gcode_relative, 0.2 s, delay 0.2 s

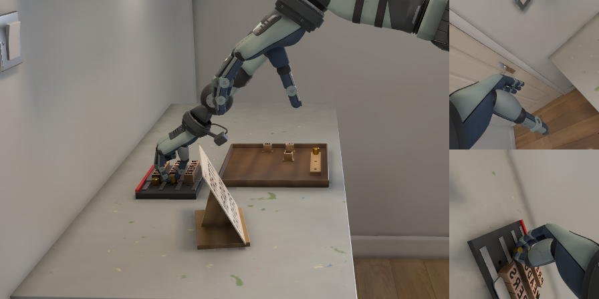R 635 -408 37, 4 -23 -97, 100 8 3, 7, tips 12 29 104, 20 49 105, 5 48 105, -8 37 47. L 520 214 328, 0 0 -100, -100 0 0, 81, tips 13 10 103, 18 -89 104, 3 -89 105, -11 -90 102. Base. Camera 642 1163 540, -8 -96 -28, -100 9 -4

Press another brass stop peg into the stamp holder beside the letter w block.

T1 G91 G1 X-1.3 Y0.2 Z-3.3 A0.0 B0.0 C0.0 S0.0
T1 M100 (thumb) 0.9 4.0 -2.0
T1 M100 (index) -1.0 -2.0 -1.0
T1 M100 (middle) 0.1 -2.1 -1.1
